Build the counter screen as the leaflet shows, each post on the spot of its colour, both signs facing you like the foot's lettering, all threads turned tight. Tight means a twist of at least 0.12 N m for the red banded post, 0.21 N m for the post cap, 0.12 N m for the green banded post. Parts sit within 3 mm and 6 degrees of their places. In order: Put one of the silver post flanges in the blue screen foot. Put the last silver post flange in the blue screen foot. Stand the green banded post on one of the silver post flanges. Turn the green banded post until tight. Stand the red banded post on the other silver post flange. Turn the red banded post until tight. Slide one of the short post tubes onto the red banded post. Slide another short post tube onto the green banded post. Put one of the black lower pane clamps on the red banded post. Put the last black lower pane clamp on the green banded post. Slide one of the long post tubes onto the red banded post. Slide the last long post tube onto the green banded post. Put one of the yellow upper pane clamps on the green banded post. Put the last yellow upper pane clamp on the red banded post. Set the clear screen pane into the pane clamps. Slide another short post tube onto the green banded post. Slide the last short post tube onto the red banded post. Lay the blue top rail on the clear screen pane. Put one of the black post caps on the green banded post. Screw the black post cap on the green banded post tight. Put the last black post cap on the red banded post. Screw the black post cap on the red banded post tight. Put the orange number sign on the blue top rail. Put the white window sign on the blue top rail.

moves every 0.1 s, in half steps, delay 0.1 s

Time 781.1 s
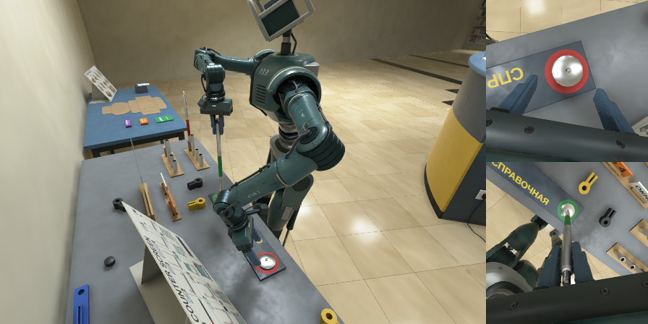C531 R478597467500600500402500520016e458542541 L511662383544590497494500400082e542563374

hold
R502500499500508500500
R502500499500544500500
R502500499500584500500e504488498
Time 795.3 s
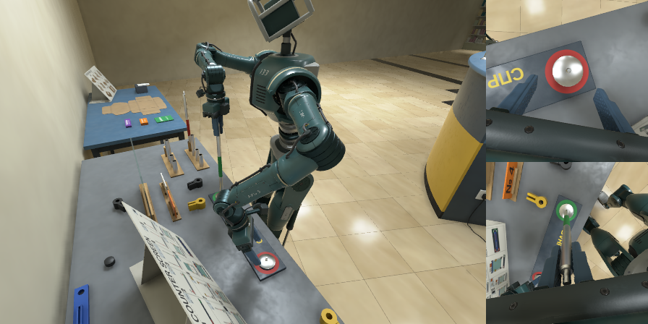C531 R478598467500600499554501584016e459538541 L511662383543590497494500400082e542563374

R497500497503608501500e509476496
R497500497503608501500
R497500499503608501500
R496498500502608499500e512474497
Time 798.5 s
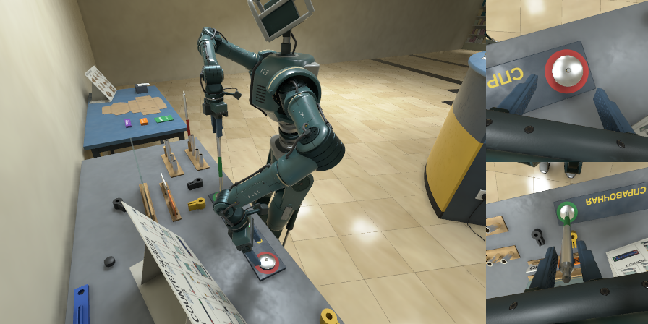C531 R477598467500600500557500418030e465524539 L511662383543590497494500400082e542563374

R502502499500392500500
R502502499500394500500
R500502500500392500500e490524502
R500500500499392498500
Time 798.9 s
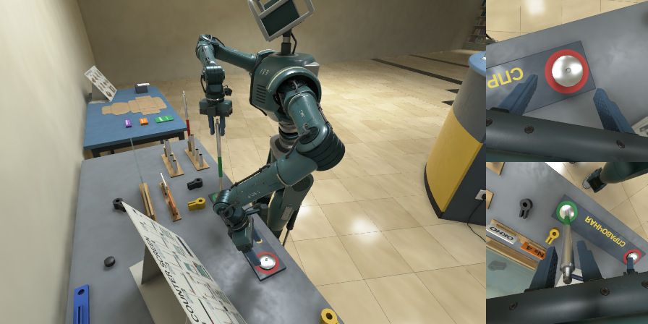C531 R477598466499600500598501483030e462530540 L511662383544590497494500400082e542563374

R502500499499392498500
R502500499500392500500e494518501
R502500499498392501500
R504500500499392498500
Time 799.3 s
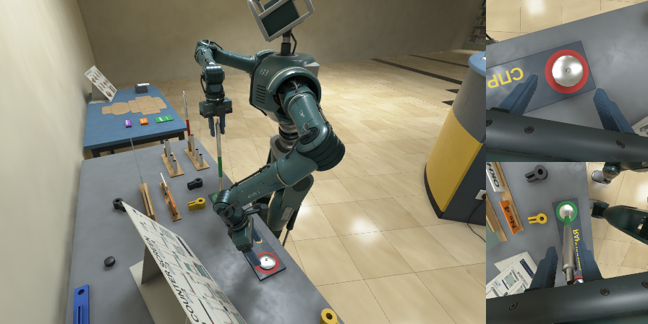C531 R477598466500600500581500558030e460535540 L511662383544590497493500400082e542563374

R503502501499392498500e494520501
R501502502500392500500
R501500502498392501500
R503500501499400498500e496514502
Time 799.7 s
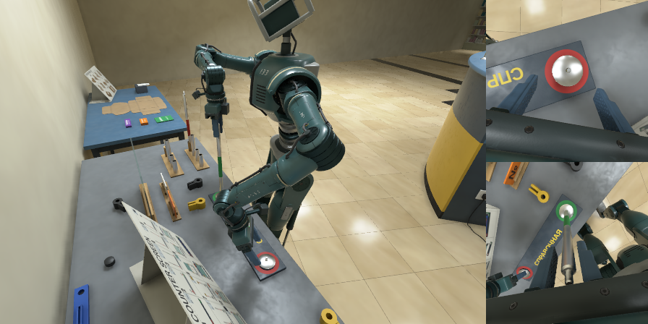C531 R478598467500600500515500599030e459539540 L511662383543590497494500400082e542563374

R501500502499436498500
hold
R500500500
hold
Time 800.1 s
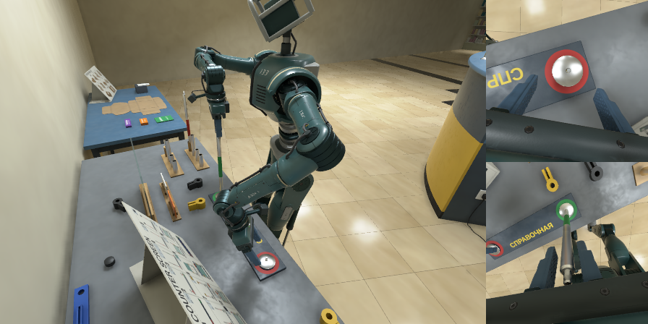C531 R478598467500600500477500597030e458541541 L511662383544590497494500400082e542563374

R500500500500500500495
hold
R500500500500500500495
R500500500500500500495
R500500500500500500495
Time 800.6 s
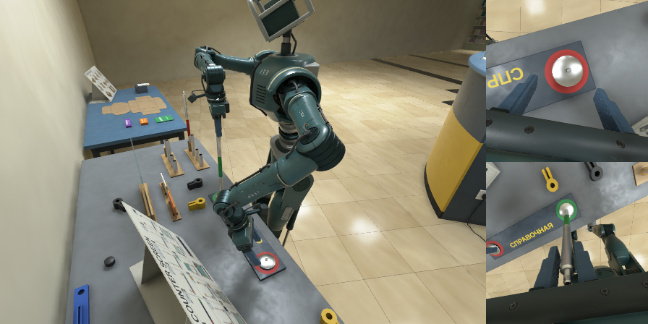C531 R478598467500600500477500597022e458541540 L511662383544590497494500400082e542563374

R500500500500500500495
R500500500500500500495
hold
R499500498501508502500
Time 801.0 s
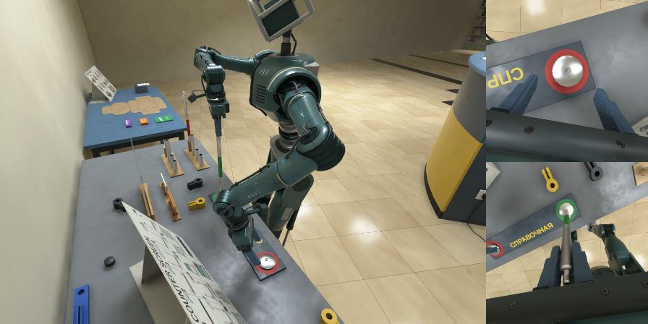C531 R478598467500600500477500597016e458541541 L511662383544590497494500400082e542563374

R499500498501544502495
R498500496501584502500
R498500496501604502500e505480498
R498500496503608501500
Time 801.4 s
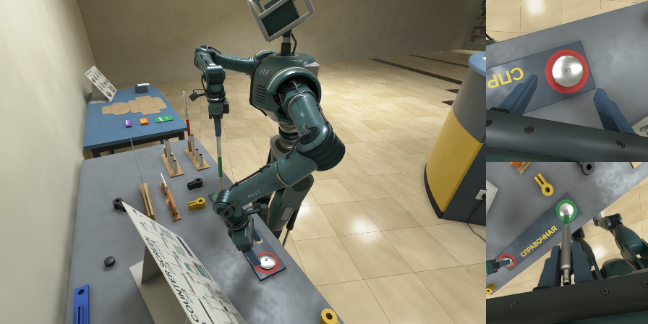C531 R478598467500600499508501600016e459540541 L511662383544590497494500400082e542563374

R497500497503608501500
R497500497503608501500e509476496
R497500497503608501500
R497500497504610500500
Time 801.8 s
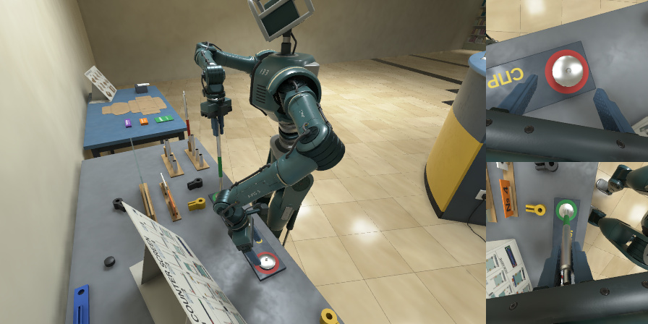C531 R478598467500600499576501565016e460536541 L511662383544590497494500400082e542563374

R495498498504610500500e512474492
R497498499502608499500
R497498499502608499500e512472497
R497498499502610499500
